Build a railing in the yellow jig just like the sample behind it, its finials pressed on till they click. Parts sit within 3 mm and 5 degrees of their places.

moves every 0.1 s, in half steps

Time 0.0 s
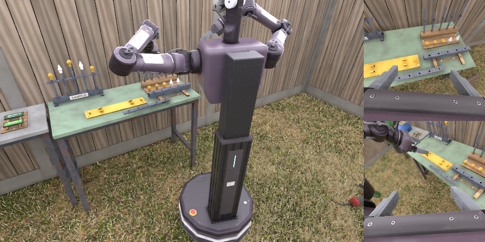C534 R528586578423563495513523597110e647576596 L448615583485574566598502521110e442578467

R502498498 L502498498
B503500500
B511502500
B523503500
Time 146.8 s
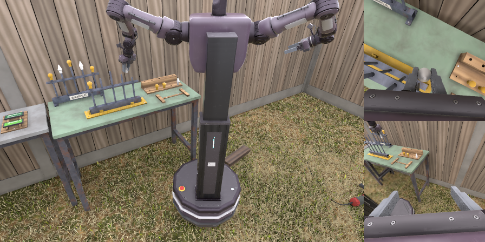C534 R667610608426550546553500585110e658536523 L401652631471593523563500578024e422542555

L416476432500474500500
L416476432500474500500
L420476431500474500500
L425478425500474500500
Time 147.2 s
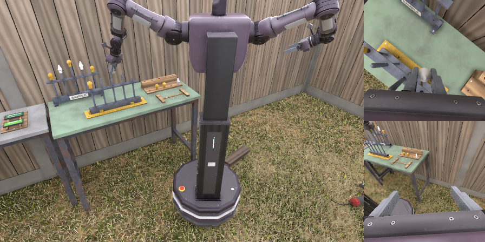C534 R666610608426550546553500585110e658536523 L380646614467593516543500590024e426535549

L432482416500474500500
L443486410500474502500
L453490410500476502500
L471494427498482500500
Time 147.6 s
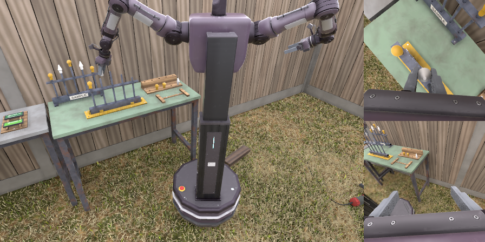C534 R666610608426550546553500585110e658536523 L368643595464593509526500597024e430531544

L483496451500488500500
L492498474
L499500492500498500500
hold
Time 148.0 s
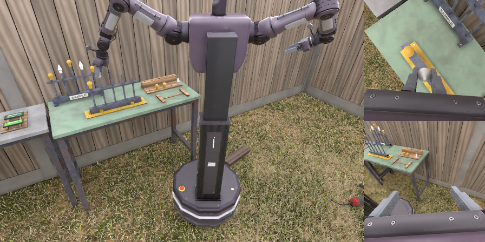C534 R666610608426550546553500585110e658536523 L367643590464593508522500598024e431530542

hold
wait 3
L502498500
hold
hold
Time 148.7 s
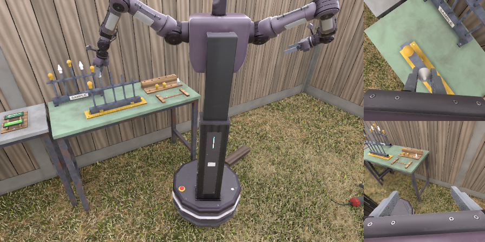C534 R666610608426550546553500585110e658536523 L367643591464593508522500598024e431530542

hold
L500508498498500500500
L500516498
L500520498
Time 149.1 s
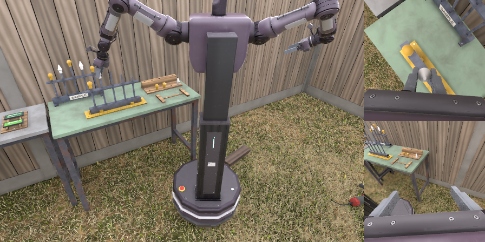C534 R666610608426550546553500585110e658536523 L367646591464593507522501598024e430531543

L500520498
L500520498
L500518498
L500510498
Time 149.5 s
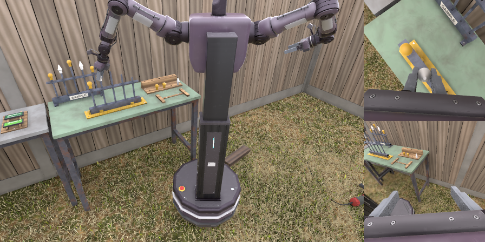C534 R666609608426550546553500585110e658536523 L367650591464593507522501598024e428534544

hold
L502500498
hold
L500500498500500500528
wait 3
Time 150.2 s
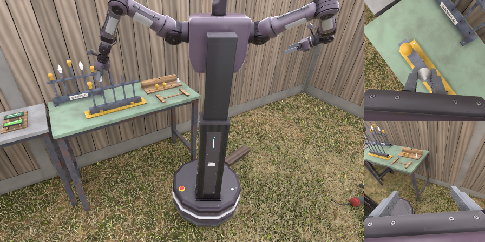C534 R666610608426550546553500585110e658536523 L367650590464593507522501598024e428534544

hold
hold
hold
hold
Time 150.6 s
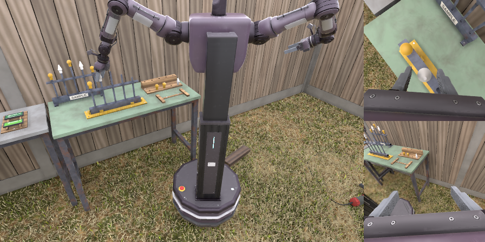C534 R666610608426550546553500585110e658536523 L367650590464593507522501598052e428534544

L500496500
L500478500
L500456498
L504436499
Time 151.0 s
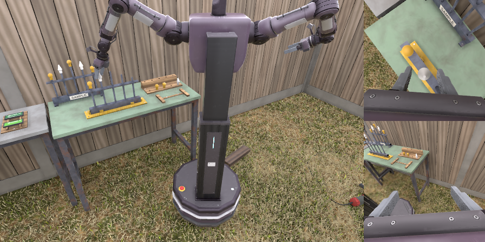C534 R666609608427550546553500585110e658536523 L367644591464593507522501598052e430531543

L511428506500502500500e527470480
L534446526500510500500
L563472548500518500500
L576492558498520500500
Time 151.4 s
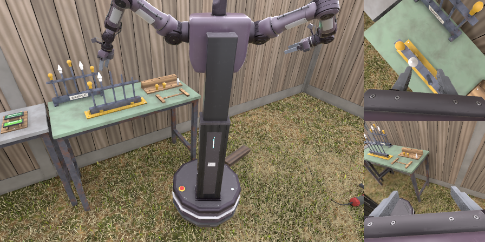C534 R667610608427550546553500585110e658536523 L377634598464593510531501595052e435526540

L579502563500522500500
L579514565500522498500
L577524565500522498500
L573534562500524500500
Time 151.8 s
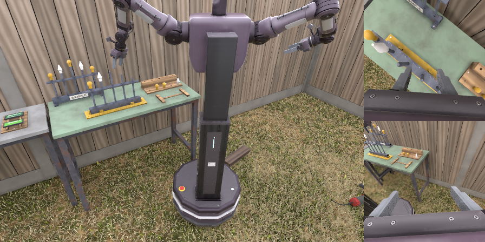C534 R667610608426550546553500585110e658536523 L394637613467593516547502588052e433527544

L570542560500524500500
L566550559502522498500
L562556558502522498500
L560558556500522500500
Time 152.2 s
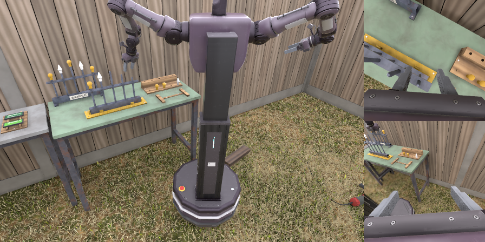C534 R667610608426550546553500585110e658536523 L409649627471593522562501579052e425535553

L560560556500522500500
L560560556500522498500
L560560556500522500500
L558558558502522500500
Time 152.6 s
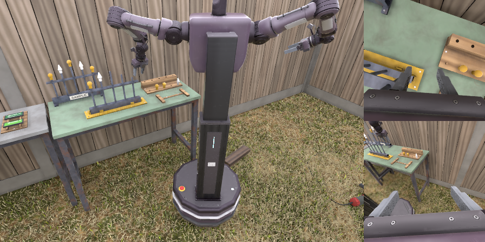C534 R667610608426550546553500585110e658536523 L423663640475593526574501567052e417553563

L558558558502522500500
L558560558500522500500
L557560560500522498500
L557560560502524498500
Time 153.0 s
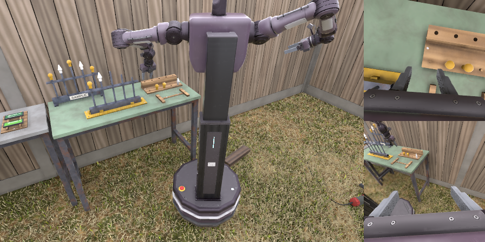C534 R666610608426550546553500585110e658536523 L435677653481594530585500553052e416582569

L555560559502522500500
L554558557502520500500
L552554555502520500500
L540542541500516500500
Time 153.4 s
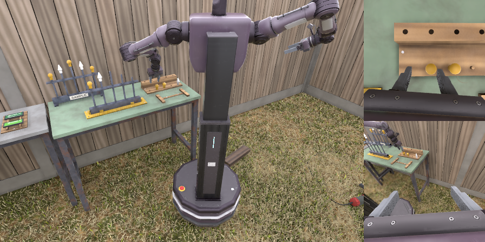C534 R667610608426550546553500585110e658536523 L447690666485593533592501539052e423603576

L524526526500510500500
L511512510
L502502500502502498500
hold
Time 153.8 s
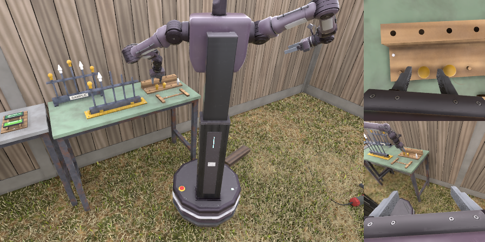C534 R667610608426549546553500585110e658536523 L449692668487593534593500536052e426606579

hold
hold
hold
hold
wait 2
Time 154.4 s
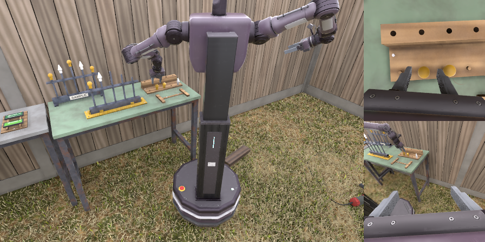C534 R667610608426549546553500585110e658536523 L449692668487593534593500536052e426606579

L498520498
L498540498
L500544498500500500500
L498536498
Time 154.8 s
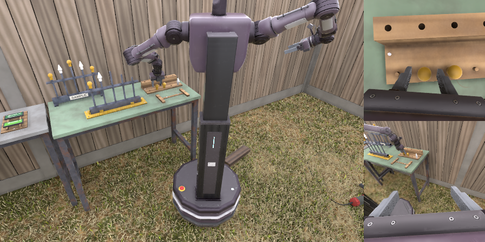C534 R667610608426550546553500585110e658536523 L449700668487593533593500536052e427609579

L498522498
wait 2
L498498498500500500460
L498498498500500500460
L498498498500500500460
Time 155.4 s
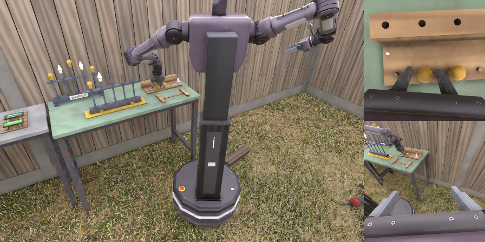C534 R667610608426550546553500585110e658536523 L449702668487593533593500536052e428610579

hold
L500500498
L500500498500500500460
L498500498500500500470
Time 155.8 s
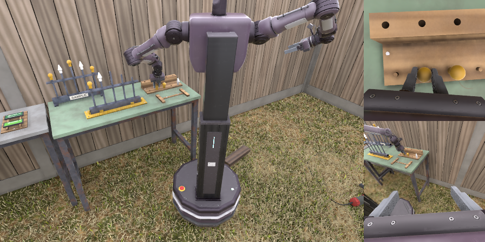C534 R667610608426550546553500585110e658536523 L449702668487593533593500536027e428610579

hold
hold
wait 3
L498480498
L495458495500498500500
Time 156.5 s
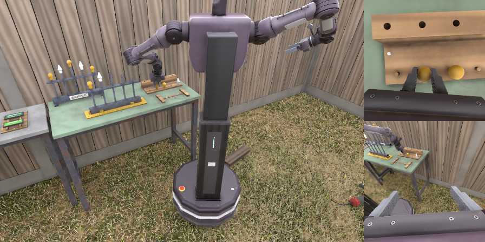C534 R667610608426550546553500585110e658536523 L449700668487593533593500536027e428609579

L479440480500492500500
L463432462500486500500
L451432450500482500500
L442438444500478500500
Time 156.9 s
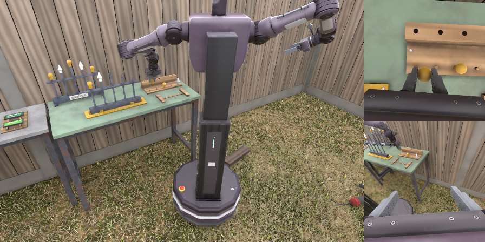C534 R667610608426549546553500585110e658536523 L442686661483593532589500545027e421598574

L438440442500478500500
L440440442500478500500
L442440442500478500500
L442440442498478500500
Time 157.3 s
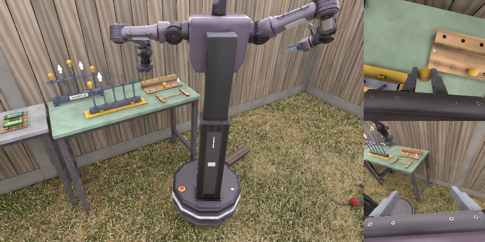C534 R666610608426550546553500585110e658536523 L427671647477593529579500561027e415574567

L441438440498478500500e509374481
L441438440500478500500e520380477
L441438440500476500500e527394470
L439440440500476500500e530412464
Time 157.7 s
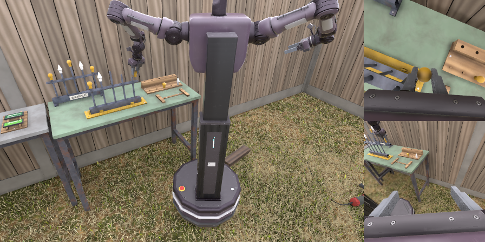C534 R667610608426550546553500585110e658536523 L414658634473593524567500574027e419547562

L439442438500478500500
L439442436500478500500
L442444434500478500500
L444446434500478500500
